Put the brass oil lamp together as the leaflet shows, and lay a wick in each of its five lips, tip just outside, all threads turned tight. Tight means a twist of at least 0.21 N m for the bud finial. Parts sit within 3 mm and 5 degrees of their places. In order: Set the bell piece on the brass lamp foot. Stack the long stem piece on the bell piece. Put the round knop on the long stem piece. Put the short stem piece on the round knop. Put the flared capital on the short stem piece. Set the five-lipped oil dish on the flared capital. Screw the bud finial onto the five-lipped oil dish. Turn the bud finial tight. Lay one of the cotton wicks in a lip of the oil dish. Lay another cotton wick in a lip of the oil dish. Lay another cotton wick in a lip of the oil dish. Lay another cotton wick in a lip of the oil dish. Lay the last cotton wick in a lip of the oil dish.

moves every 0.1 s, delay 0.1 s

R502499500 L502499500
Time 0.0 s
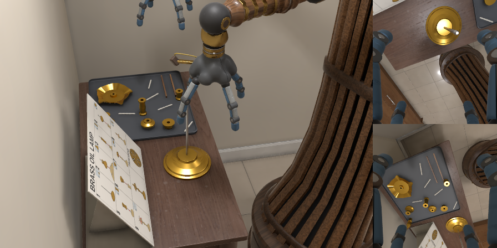C540 R477700655500600500557500418195t500390679i609500679m500609679r391500679e562646714 L517710527500600500443500582196t500610679i610500679m500390679r390500679e598645592

Rt500506500i494500500m500494500r506500500 L504499499
Rt500512500i489500500m500489500r511500500 L507499499
Rt500511500i489500500m500489500r511500500 L512499498
Rt500508500i489500500m500489500r511500500 L518499497
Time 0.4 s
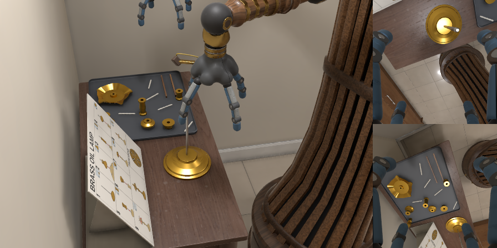C540 R478700655500600500557500418181t500400679i601500679m500601679r399500679e562646714 L518710527500600500443500582196t500610679i610500679m500390679r390500679e599645593

Rt500506500i489500500m500489500r511500500 L522500495
R502498499t500505500i489500500m500489500r511500500 L524500495
Rt500506500i489500500m500489500r511500500 L523499495
Rt500507500i489500500m500489500r511500500 L522499496
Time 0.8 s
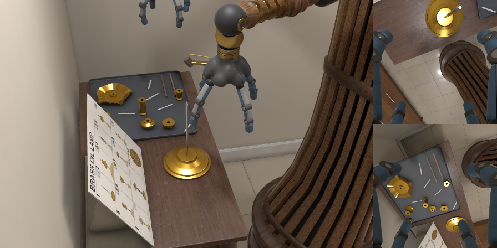C540 R478700655500600500557500418162t500407679i589500679m500589679r411500679e562646714 L526710525500600500443500582196t500610679i610500679m500390679r390500679e604649594

R501499500t500508500i489500500m500489500r511500500 L518500496
Rt500508500i489500500m500489500r511500500 L513500498
Rt500508500i489500500m500489500r511500500 L508500498
Rt500509500i489500500m500489500r511500500 L504499499
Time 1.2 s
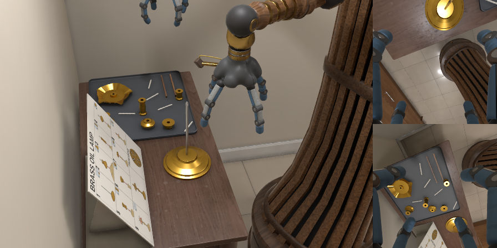C540 R478700655500600500557500418137t500418679i574500679m500574679r426500679e562646714 L534710524500600500443500582196t500610679i610500679m500390679r390500679e609651595

Rt500509500i488500500m500488500r512500500
Rt500509500i488500500m500488500r512500500
Rt500510500i488500500m500488500r512500500
Rt500511500i487500500m500487500r513500500
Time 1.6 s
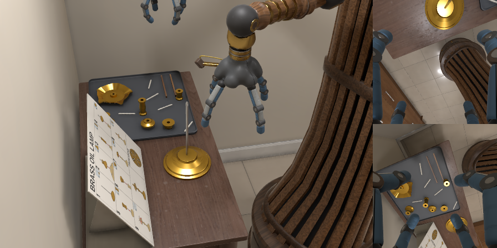C540 R477700655500600500557500418111t500429679i560500679m500560679r440500679e562646714 L534710524500600500443500582196t500610679i610500679m500390679r390500679e609651595

Rt500512500i487500500m500487500r513500500
R503498499t500513500i487500500m500487500r513500500 L503499500
Rt500513500i487500500m500487500r513500500
R503498500t500513499i488500499m500488499r512500499
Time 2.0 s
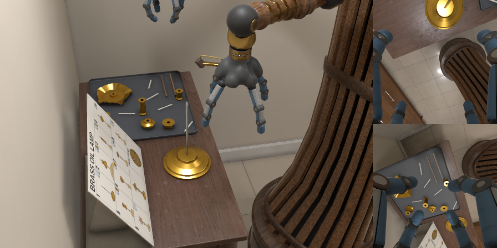C540 R478700655500600500557500418080t500445679i545500679m500545679r455500679e562646714 L534710524500600500443500582196t500610679i610500679m500390679r390500679e609651596

Rt500513499i493500499m500493499r507500499
Rt500513500i496500500m500496500r504500500
Rt500501500i498500500m500498500r502500500
Rt500505497i487500495m500487495r513500495
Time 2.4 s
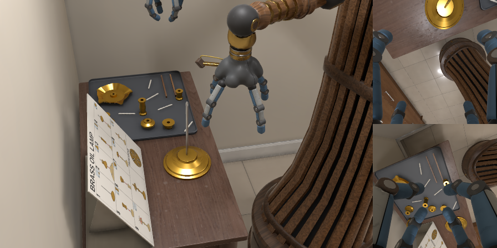C540 R478700655500600500557500418055t500461679i536500679m500536679r464500679e562646714 L534710524500600500443500582196t500610679i610500679m500390679r390500679e609651596

Rt500504500i499500500m500499500r501500500 B500499502
Rt500507498i493500497m500493497r507500497 B499497509
Rt500512496i486500493m500486493r514500493 B497493520
Rt500500501i504500502m500505502r495500502 B495489531
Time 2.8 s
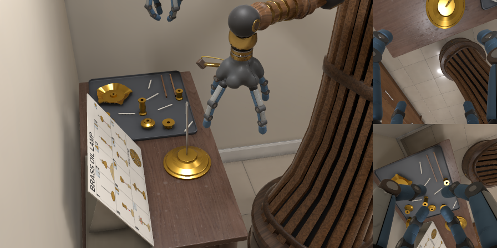C540 R477699654500600500558500418046t500465678i530500677m500530677r470500677e561646714 L535710523500600500442500582196t500610679i610500679m500390679r390500679e609651596

Rt500500501i501500501m500501501r499500501 B494486541
Rt500495503i512500505m500512505r488500505 B493483550
B492479558
B491477565
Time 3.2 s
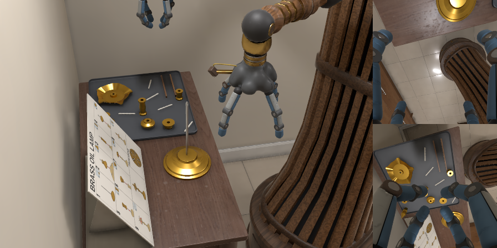C540 R469699637500600500569500427044t500467678i531500678m500531677r469500677e546646709 L545710516500600500431500573196t500610679i610500679m500390679r390500679e608651598

B491475570
B491474574
B490473577
B490473578
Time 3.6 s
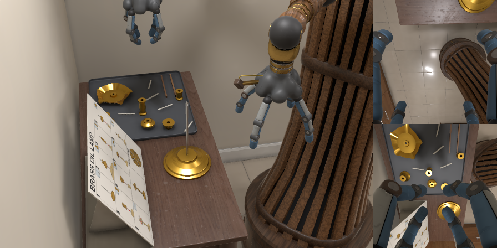C540 R462699612500600500581500442049t500466678i534500679m500534679r466500679e521646696 L559710508500600500419500558196t500610679i610500679m500390679r390500679e605651601

B490473576
B491474574
B491476570
B492478564
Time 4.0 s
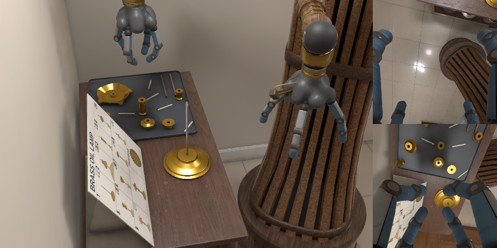C540 R460699577500600500594500465049t500466679i534500679m500534679r466500679e497646676 L581710502500600500406500535196t500610679i610500679m500390679r390500679e602651603

L502499500 B492480557
B493483549
B495486540
B496490530
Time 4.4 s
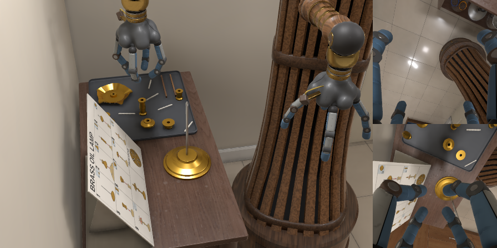C540 R463700555500600500598500481049t500466679i534500679m500534679r466500679e483646658 L596710501500600500402500519196t500610679i610500679m500390679r390500679e599651604

B497494519
B499497508
hold
hold
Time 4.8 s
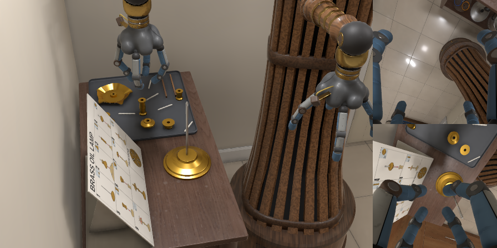C540 R465699549500600500599500486049t500466679i534500679m500534679r466500679e479646650 L600710501500600500401500514196t500610679i610500679m500390679r390500679e598651604

hold
R495506509500505500500
R488515518500510500500
R480525527500513500500
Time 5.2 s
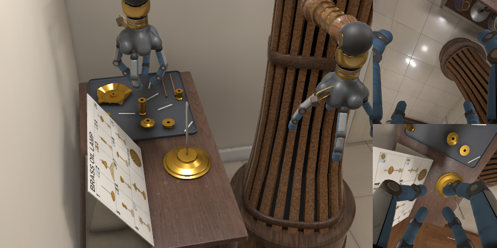C540 R463702551500600500598500481049t500466679i534500679m500534679r466500679e479646652 L600710501500600500401500514196t500610679i610500679m500390679r390500679e598651604

R475532533500513500500
R471536536499511501500
R470537537500508501500
R469537536500507501500
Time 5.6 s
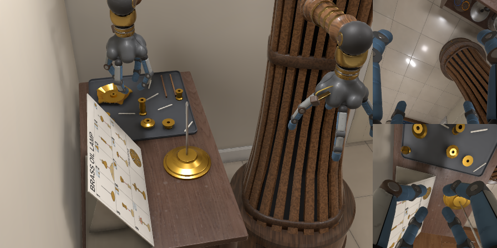C540 R451717565501600500593499464049t500466679i534500679m500534679r466500679e487650661 L600710501500600500401500514196t500610679i610500679m500390679r390500679e598651604

R469538535500506501500e512505510
R470539534500505501500
R471540533500504501500
R472542532500503501500
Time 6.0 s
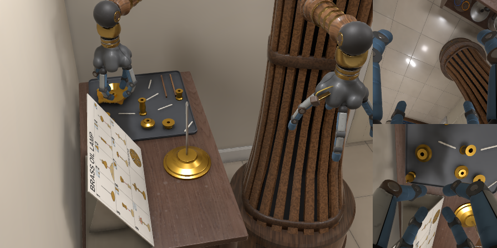C540 R436735580501600500590499456049t500466679i534500679m500534679r466500679e492651667 L600710501500600500401500514196t500610679i610500679m500390679r390500679e598651604

R473544530500502501500
R476544525
R481541520500501501500
R490534512
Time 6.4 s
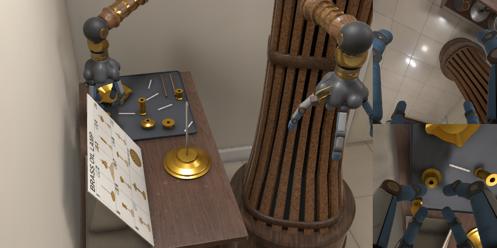C540 R425755592501600500588499453049t500466679i534500679m500534679r466500679e492652665 L600710501500600500401500514196t500610679i610500679m500390679r390500679e598651604

R497524504e502508488
R501512500
hold
hold
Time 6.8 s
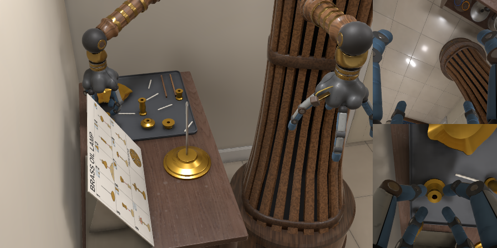C540 R422764594501600500588499453049t500466679i534500679m500534679r466500679e493655661 L600710501500600500401500514196t500610679i610500679m500390679r390500679e598651604

hold
hold
hold
R500499499
hold
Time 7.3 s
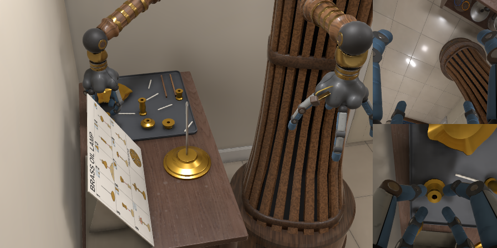C540 R423764594500600500588500453049t500466679i534500679m500534679r466500679e493655661 L600710501500600500401500514196t500610679i610500679m500390679r390500679e598651604

R501498500
hold
hold
R501499501
R501504501
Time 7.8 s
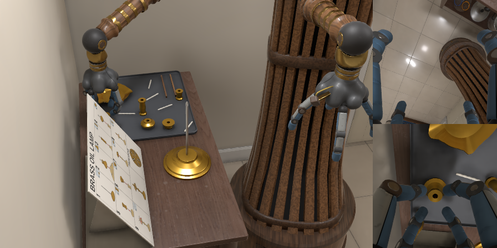C540 R422764593500600500588500453049t500466679i534500679m500534679r466500679e493655661 L600710501500600500401500514196t500610679i610500679m500390679r390500679e598651604

R502512501499500501500
R502516500
R502515501
R501511501
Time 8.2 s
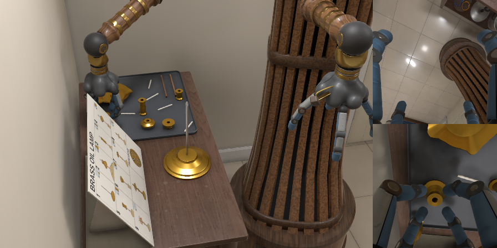C540 R423769593500600499588500453049t500466679i534500679m500534679r466500679e493656659 L600710501500600500401500514196t500610679i610500679m500390679r390500679e598651604

hold
hold
hold
hold
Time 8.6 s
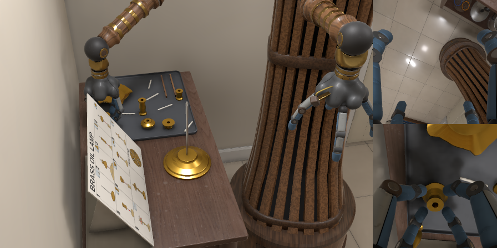C540 R422772593500600499588500453049t500466679i534500679m500534679r466500679e493657657 L600710501500600500401500514196t500610679i610500679m500390679r390500679e598651604

hold
Rt500502500i498500500m500498500r502500500
Rt500508500i492500500m500492500r508500500
Rt500511500i488500500m500488500r512500500
Rt500502500i497500499m500497499r503500499
Rt500507497i488500495m500488495r512500495
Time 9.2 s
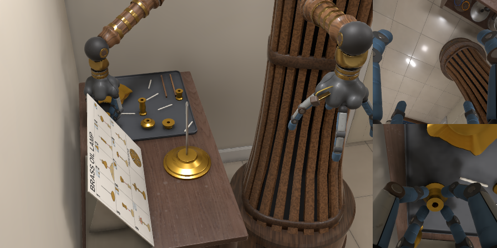C540 R422772593500600499588500453036t500473679i528500679m500528679r472500679e493657657 L600710501500600500401500514196t500610679i610500679m500390679r390500679e598651604

Rt500503500i497500500m500497500r503500500
Rt500505499i493500498m500493498r507500498
Rt500509495i486500492m500485492r514500492
Rt500515491i478500486m500477486r522500486
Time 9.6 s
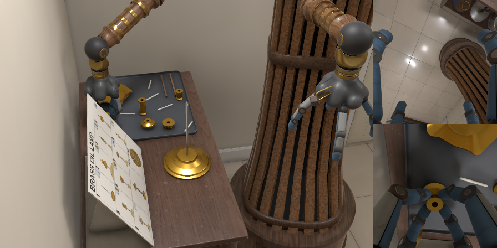C540 R422772593500600499588500453027t500477678i522500678m500523678r477500678e493657657 L600710501500600500401500514196t500610679i610500679m500390679r390500679e598651604

Rt500513492i480500488m500479488r520500488
Ri480500488m500480488r520501488
Rt500513493m500480488
hold
hold
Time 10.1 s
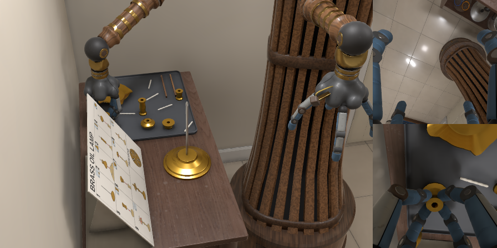C540 R422772593500600499588500453023t500478677i521500676m500521676r479500676e493657657 L600710501500600500401500514196t500610679i610500679m500390679r390500679e598651604

hold
hold
R501497502
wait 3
R502486500
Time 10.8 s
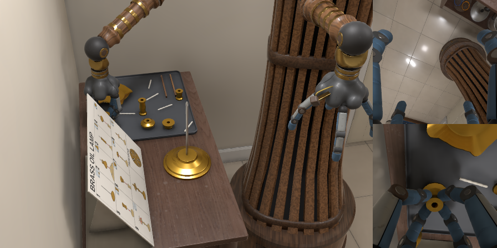C540 R422772593500600499588500453023t500478677i521500676m500521676r479500676e493657658 L600710501500600500401500514196t500610679i610500679m500390679r390500679e598651604

R504474499
R510466495
R519463489
R530462481e507501509
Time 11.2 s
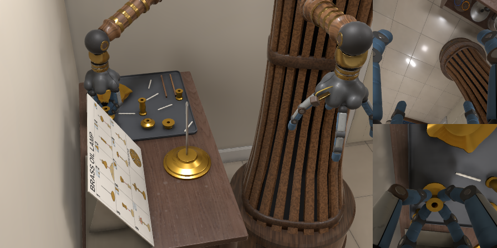C540 R423765593499600499588500453023t500478677i521500676m500521676r479500676e494655662 L599710501500600500401500514196t500610679i610500679m500390679r390500679e598651604

R537463475e509504505
R542464471
R544463470
R544463469
